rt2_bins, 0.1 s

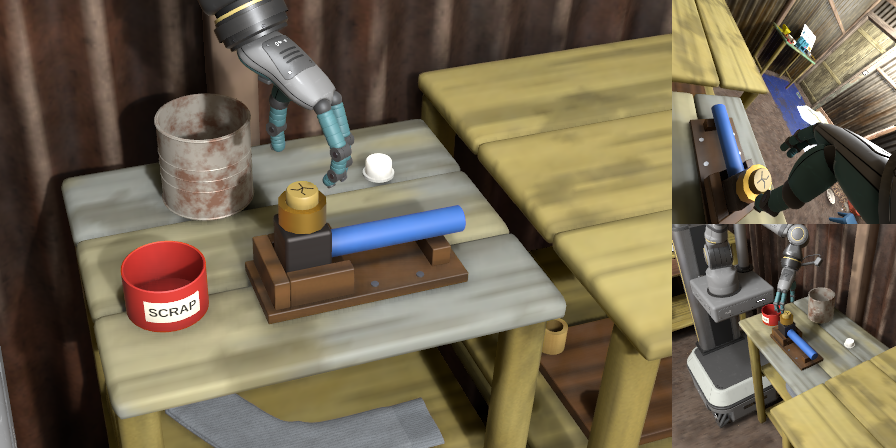R 474 57 154, 0 1 -100, 45 -89 -1, 61, tips 13 3 105, 18 76 106, 3 76 105. Base. Camera 214 -709 666, 29 76 -59, 94 -35 1

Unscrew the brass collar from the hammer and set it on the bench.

0 128 128 127 127 129 89 61 128 128 128 128 128 128 128 128 128 128 128 128
